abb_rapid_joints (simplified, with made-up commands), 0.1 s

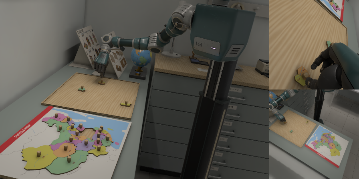R joints -34 48 55 60 91 -89 -101, 173 -633 65, 0 -1 -100, 76 65 -1, 10, tips 15 29 125, 15 65 126, 7 43 74, -10 40 66, -21 39 59. Torso joints 778. Base. Camera 1080 677 564, -63 -70 -33, -76 63 14
MoveAbsJ [-33.8,48.0,54.7,60.5,90.7,-89.1,-100.9], v10, fine, tool0;
g_MoveTo 10.1;
Set_thumb [15.0,28.9,124.6];
Set_index [15.5,64.6,125.7];
Set_middle [6.6,43.3,73.8];
Set_ring [-9.6,40.2,65.8];
Set_little [-21.1,39.2,59.3];
Set_torso [777.8];
Set_base [0.0,0.0,0.0];

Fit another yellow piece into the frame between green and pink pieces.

MoveAbsJ [-33.1,47.9,54.0,59.5,90.5,-88.7,-101.6], v40, fine, tool0;
g_MoveTo 10.3;
Set_thumb [15.1,28.9,124.6];
Set_index [15.4,64.6,125.6];
Set_middle [6.6,43.5,73.4];
Set_ring [-9.6,40.1,65.2];
Set_little [-21.7,39.9,58.5];
